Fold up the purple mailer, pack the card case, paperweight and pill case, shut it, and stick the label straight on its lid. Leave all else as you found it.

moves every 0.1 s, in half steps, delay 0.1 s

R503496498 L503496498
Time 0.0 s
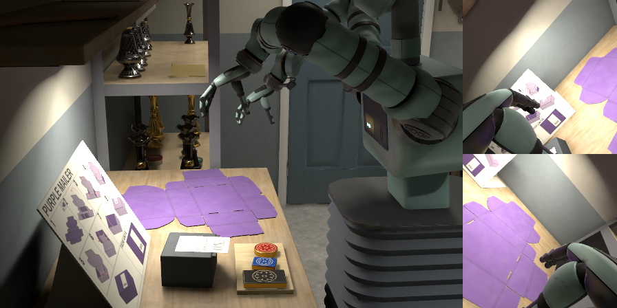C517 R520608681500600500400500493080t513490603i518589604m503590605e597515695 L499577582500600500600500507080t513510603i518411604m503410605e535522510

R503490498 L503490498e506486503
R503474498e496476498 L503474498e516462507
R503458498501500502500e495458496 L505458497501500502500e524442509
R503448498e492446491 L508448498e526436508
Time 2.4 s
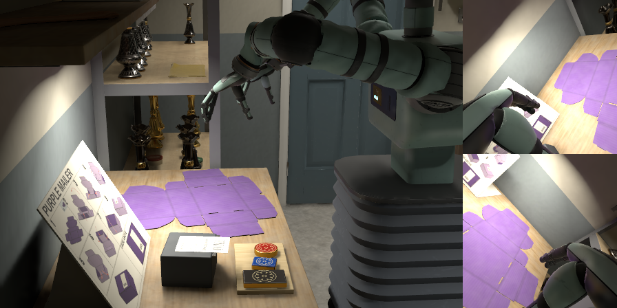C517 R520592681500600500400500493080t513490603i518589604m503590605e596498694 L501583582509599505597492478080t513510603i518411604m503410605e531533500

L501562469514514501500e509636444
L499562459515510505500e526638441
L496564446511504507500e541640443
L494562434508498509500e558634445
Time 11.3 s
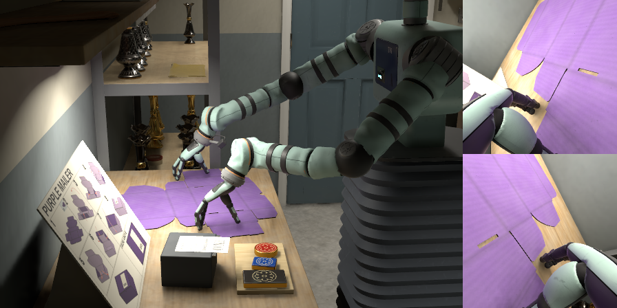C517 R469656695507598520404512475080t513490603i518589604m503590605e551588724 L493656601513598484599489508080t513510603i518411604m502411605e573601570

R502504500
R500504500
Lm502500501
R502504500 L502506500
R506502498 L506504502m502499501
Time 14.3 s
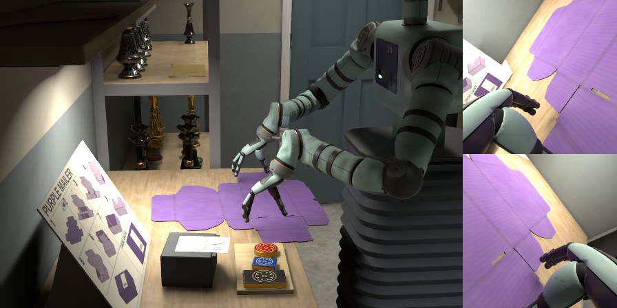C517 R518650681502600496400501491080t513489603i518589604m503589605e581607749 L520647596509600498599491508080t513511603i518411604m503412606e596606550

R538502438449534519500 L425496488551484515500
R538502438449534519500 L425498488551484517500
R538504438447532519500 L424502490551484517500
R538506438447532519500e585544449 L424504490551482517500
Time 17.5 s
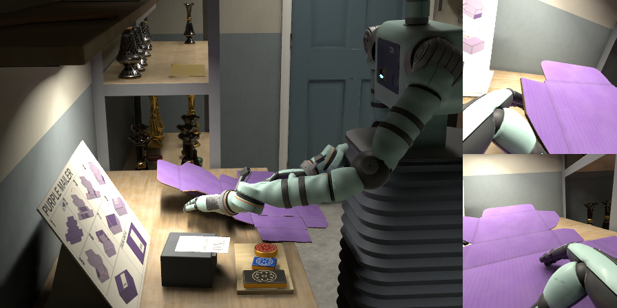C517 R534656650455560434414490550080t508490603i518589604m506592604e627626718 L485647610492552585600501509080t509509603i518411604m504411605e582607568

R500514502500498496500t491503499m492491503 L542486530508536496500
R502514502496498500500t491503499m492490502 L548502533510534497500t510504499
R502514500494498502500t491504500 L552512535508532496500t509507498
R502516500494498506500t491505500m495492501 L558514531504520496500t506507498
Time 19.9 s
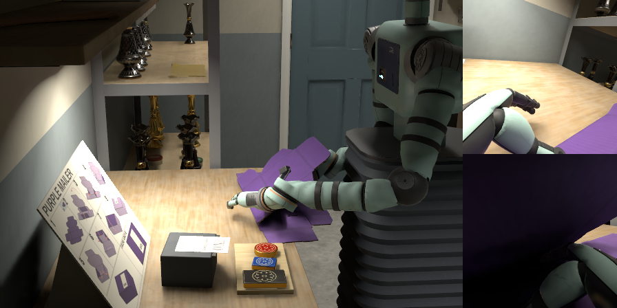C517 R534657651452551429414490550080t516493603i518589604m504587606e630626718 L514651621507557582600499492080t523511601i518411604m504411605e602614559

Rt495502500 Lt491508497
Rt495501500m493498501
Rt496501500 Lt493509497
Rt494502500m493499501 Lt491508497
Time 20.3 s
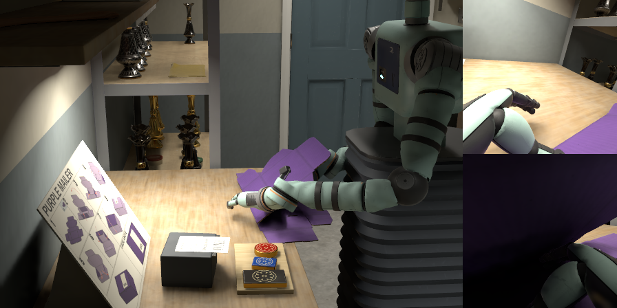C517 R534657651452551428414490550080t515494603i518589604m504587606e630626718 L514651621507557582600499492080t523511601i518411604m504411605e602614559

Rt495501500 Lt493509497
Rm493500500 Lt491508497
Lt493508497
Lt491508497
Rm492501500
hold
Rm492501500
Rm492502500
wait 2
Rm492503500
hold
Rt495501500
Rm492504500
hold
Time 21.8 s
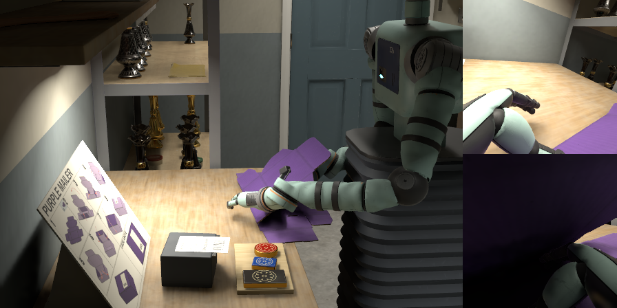C517 R535657651453551428414490550080t514495603i518589604m504588606e630626718 L514651621507557582600499492080t523511602i518411604m504411605e602614559

hold
hold
Rm492504499
Rm491505499
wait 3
Rm492505499
Rm492506499
Lt491508498
hold
Lt492508497
Lt494508497
hold
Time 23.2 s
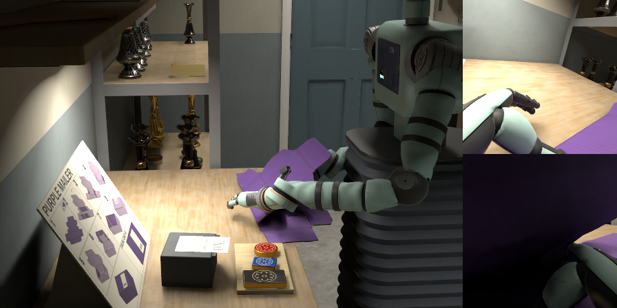C517 R535657651453551428414490550080t514495603i518589604m503589605e630626718 L514651621507557582600499492080t523511602i518411604m504411605e602614559

Lt493508497
hold
Rm492506499
Rm492506498 Lt492508496
hold
Lt490509496
Lt488510495
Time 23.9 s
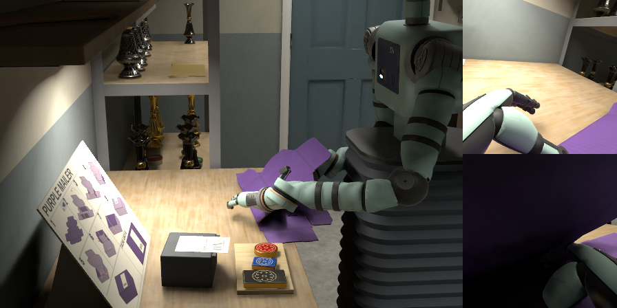C517 R535657650453551428414491550080t514495603i518589604m503590605e630626718 L514651621507557582600499492080t524511602i518411604m504411605e602614559

Lt488510495
Lt488509495
Rm492505499 Lt487509496
Lt487508496
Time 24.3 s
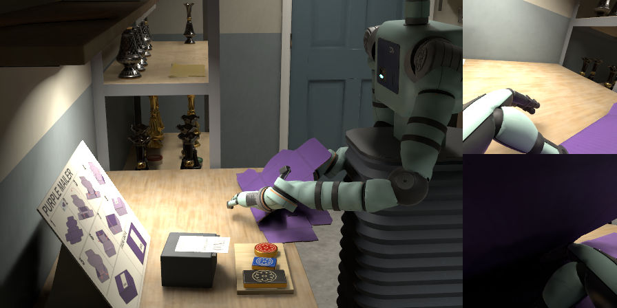C517 R534657650453551428414491549080t515495603i518589604m503590605e630626718 L514651621506557582600499493080t523512602i518411604m504411605e602614559

hold
Rm492504500 Lt486506496
Lt485506496
Lt484505496
Rt494500500 L504508498t484505496
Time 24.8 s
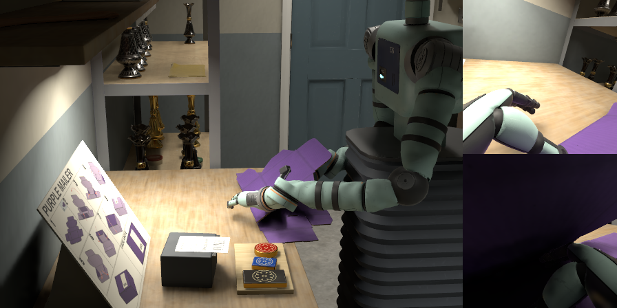C517 R535657650453551428414491550080t515495603i518589604m503590605e630626718 L514651621506557582600499493080t522511602i518411604m504411605e602614559

Lt483504496
Lt482503497
Lt482502497
Lt481501497
Rm492503499 Lt480502497
Rt494500499 Lt480502496
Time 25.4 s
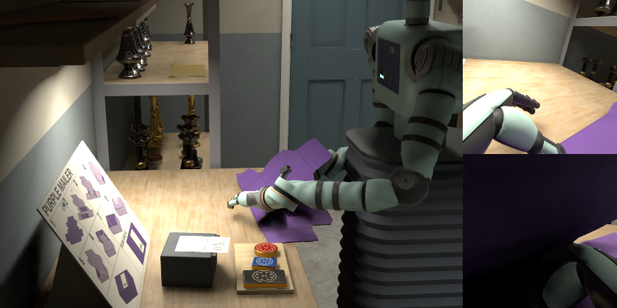C517 R535657651453551428414491550080t514496604i518589604m503590605e630626718 L514651621507557582600499493080t520510602i518411604m504411605e602614559

Lt480502496
Lt479502496
Lt479501496
Lt479501496
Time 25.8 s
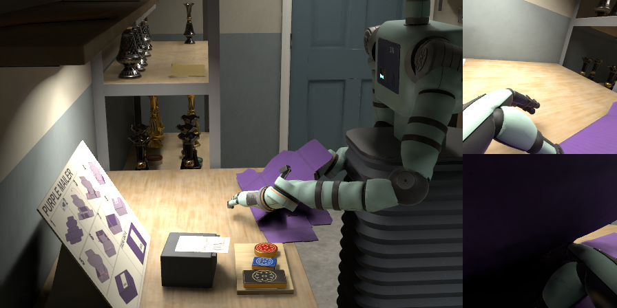C517 R535657650453551428414491550080t514495603i518589604m503590605e630626718 L514651621507557582600499493080t516509602i518411604m504411605e602614559

Rm492502499 Lt479501495
hold
Lt480502495
Lt479502495
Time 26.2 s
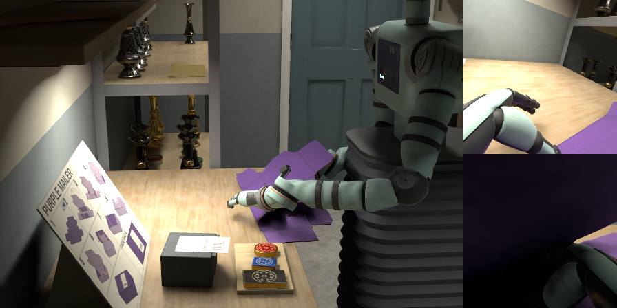C517 R534657650453551428414491550080t514495603i518589604m503590605e630626718 L514650621507557582600498493080t512508602i518411604m504411605e602614559

Rm493502500 Lt481502495
Lt481503495
Rt495500500 Lt481502495
Rm493501500 Lt482502495
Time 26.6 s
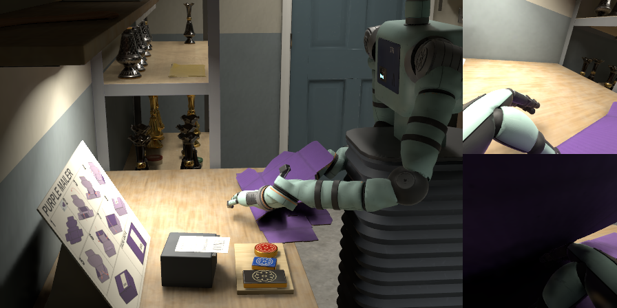C517 R535657650453551428414491550080t514495603i518589604m503590605e630626718 L514650621507557582600498493080t512509602i518411604m504411605e602614559

Lt481501495
Lt484501496
hold
Lt487502496
hold
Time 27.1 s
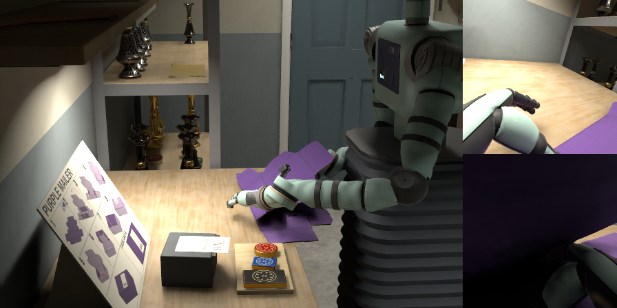C517 R535657651453551428414491550080t515495603i518589604m503590605e630626718 L514650621507557582600498492080t512510603i518411604m504411605e601614559

Lt489503497
Rm493501500
Lt490503497
Lt493503497
Lt492503497
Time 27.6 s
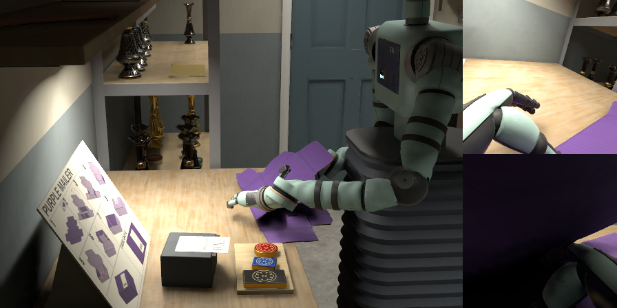C517 R534657651453551428414491550080t515495603i518589604m503590605e630626718 L514650620507557582600498492080t514510603i518411604m504411605e601614559

Lt493504497
Rm493500500 Lt495504497
Lt494504497
hold
hold
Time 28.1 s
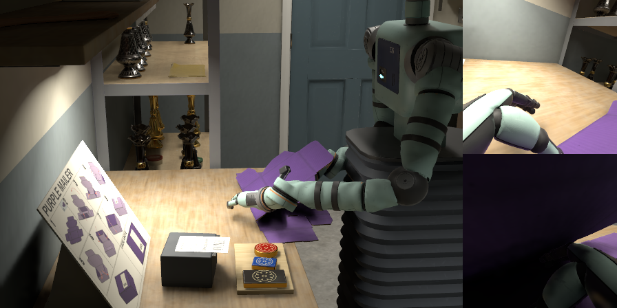C517 R534657651453551428414491550080t515495603i518589604m503590605e630626718 L514651621507557582600499492080t515509602i518411604m504411605e602614559

hold
L502506504500500502500t494503499
L480488501506510500500t496494501i500506501m500506500
L456470499514520499500t497488502i500511501m500512500
L436472496520524499500i500512501m500512500
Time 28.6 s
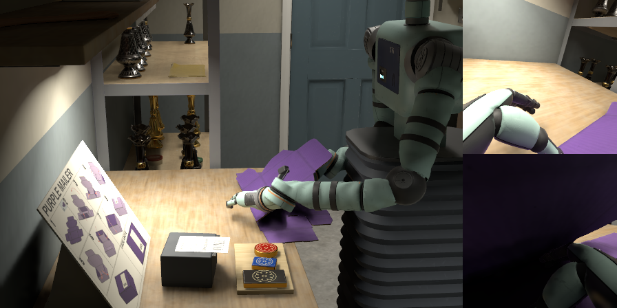C517 R534657651453551428414491550080t515495603i518589604m503590605e630626718 L511649621512554583599499486080t513508602i518414605m504413605e595612561

Rm493500501 L428480490518522497500t501491502i500512500m500512500
L435484476504506500500t501495501i500511500m500512500
L448486457486488503500t501497500i500511500m500512500
R498510500 L472490436472484506500t500498498i500511500m500512500
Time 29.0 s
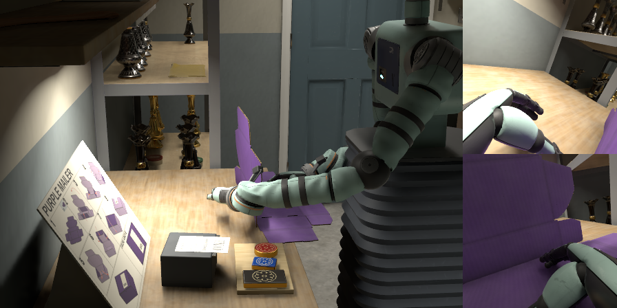C517 R534657651453551428414490550080t515494603i518589604m503589606e630626718 L497644616521547586597500476054t513495606i518429605m504429605e580606566

Rt494501500 L490492423463490508500t500493499i500512500m500512500
L499492418461492508500t500491500i500505500m500505500
Rm493500500 L504496422459492508500t500489500i500505500m500505500
L535512446457486512500t500489500
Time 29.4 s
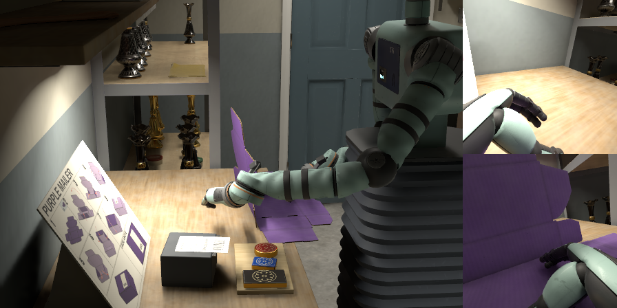C517 R534657651453551428414490550080t514495604i518589604m503590606e630626718 L495643599511570571599500485036t513489605i518440606m504440605e585601553

L568526472457482518500t500492499i500509498m500505499
Rm493501499 L583528487457482522500t500499500i500501500m500501500e601522458
L579526490461482522500t500499500i500501500
L544514495477488515500t500499500i500497501
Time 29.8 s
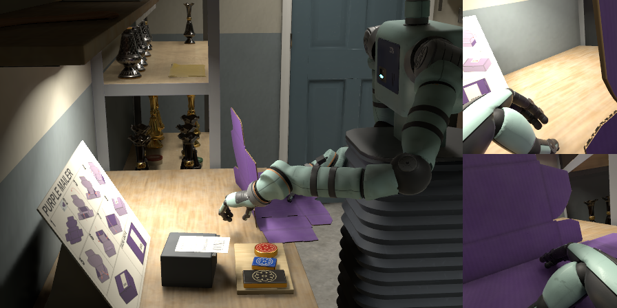C517 R534657651453551428414491550080t514495604i518589604m503590605e630626718 L508649592495588548600508495023t513480604i518446605m504444605e601603544

L512504501492496504500i500498500
hold
Rm494499500
L498500500
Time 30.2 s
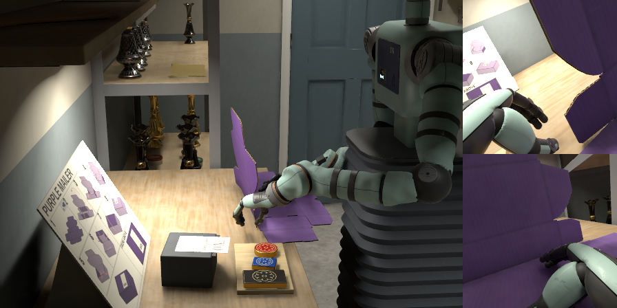C517 R534657650453551428414491550080t514495604i518589604m503590605e630626718 L513650591487592538599514499024t513480604i518443605m504443605e609607545

Rm494500501
L498500502
L496502502
Rm494499501
hold
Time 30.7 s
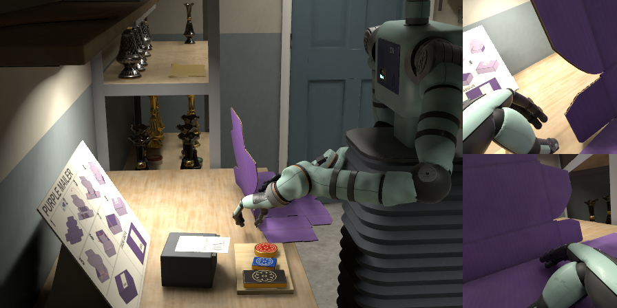C517 R534657650453551428414491550080t514495604i518589604m503590605e630626718 L513651591487592538599514499024t513480604i518442605m504443605e609607545

hold
Rm494499500
hold
hold
hold
hold
L498498502
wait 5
L500502504498498500500
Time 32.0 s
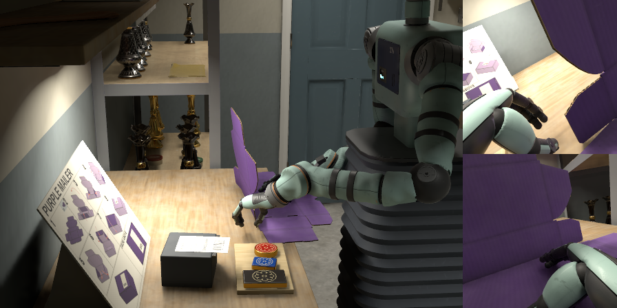C517 R534657650453551428414491550080t514495604i518589604m503590605e630626718 L513651591487592538599514499024t513480604i518442605m504443605e608607545

L511512513490496499500
L521520525484492501500
L516518535486492501500
L512512541492496500500
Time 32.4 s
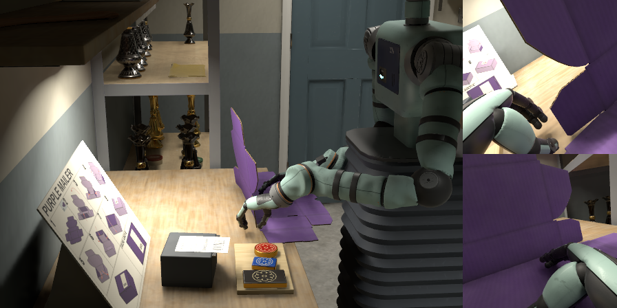C517 R534657650453551428414491550080t515495604i518589604m503590605e630626718 L516654595485594529599514503024t513480604i518442605m504443605e612613551

Rm495498500 L524502533500500500500
L543494520504500500500
L551492517504500500500
Rm494499501 L551494521
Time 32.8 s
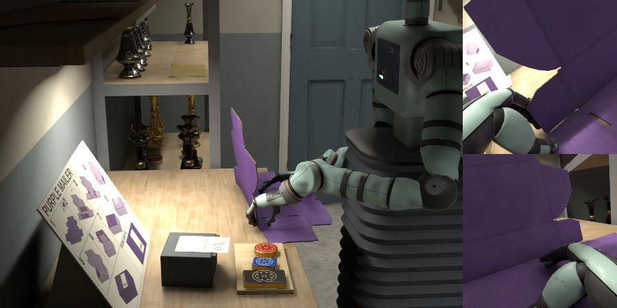C517 R534657651453551428414491550080t515495604i518589604m504590605e630626718 L524654601485594530599515503025t513480604i518442605m504443605e619616554

L546494531498500500500i500501500
L538494542496500502500
L527496552492500504500
L515496557490500505500i500502500
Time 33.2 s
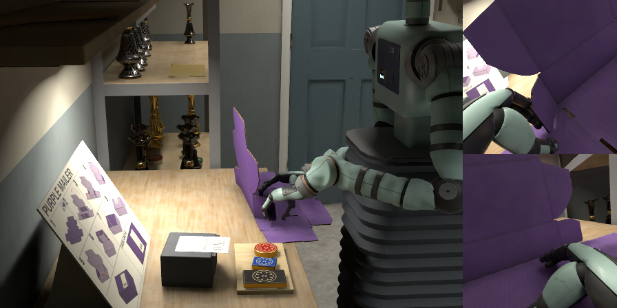C517 R534657651453551428414491550080t515495604i518589604m503590605e630626718 L533653609483595527599517503025t513480604i517442605m504443605e627620561

L501496560485498509500
Rm494498501 L487498559481496513500
L473500555479496513500
L463502550477494511500
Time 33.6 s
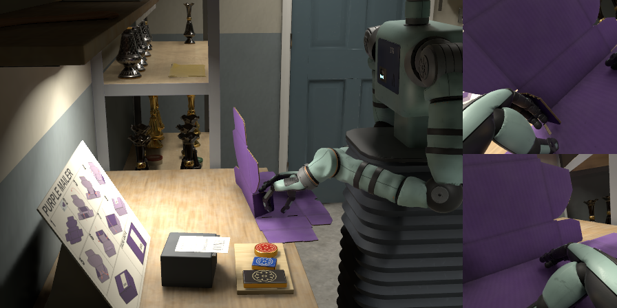C517 R534657651453551428414491550080t515495604i518589604m503590605e630626718 L532653620476596516597524503024t513480604i517443605m504443605e627624572

L456508540477494511500i501500500e455506548
Rm494498500 L452510527479494509500e443498519
L467506514i500499500e460496506
L488502503496500502500
